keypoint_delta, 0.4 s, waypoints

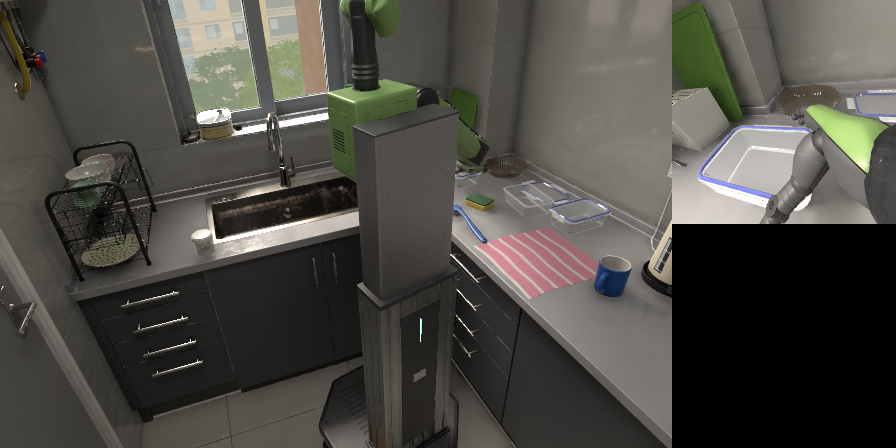R 497 828 1771, -25 71 66, 94 0 35, 96, tips 15 -36 107, 21 129 108, 4 130 109, -13 130 106. Base. Camera 1710, -4 51 86, 100 8 0

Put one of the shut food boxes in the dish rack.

R499506504499501499499501499t501500499r500501500
